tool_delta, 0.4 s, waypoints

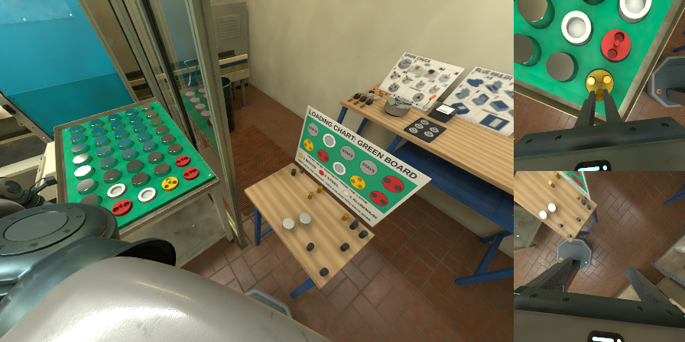R 445 279 26, 0 100 0, 91 0 -42, 128. L -713 677 308, 5 99 13, 93 0 -36, 19. Base. Head 25 50. Camera 763, 0 77 64, 100 0 0

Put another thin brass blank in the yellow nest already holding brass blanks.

R500500500 L500502500499500500481 B500500500
